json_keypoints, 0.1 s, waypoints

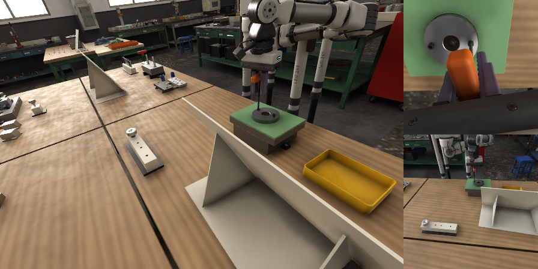R 524 219 169, 0 0 -100, 7 -100 0, 17. Base. Camera 1045 574 429, -49 -66 -56, -75 65 -11
{"arm": {"points": [523.9, 218.3, 288.6, 522.6, 237.4, 168.7, 525.1, 200.4, 168.5]}, "base": [0.0, 0.0, 0.000]}

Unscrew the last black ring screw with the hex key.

{"arm": {"points": [522.4, 219.9, 288.6, 513.8, 225.8, 168.6, 530.9, 214.6, 168.6]}, "base": [-0.1, 0.1, 0.000]}
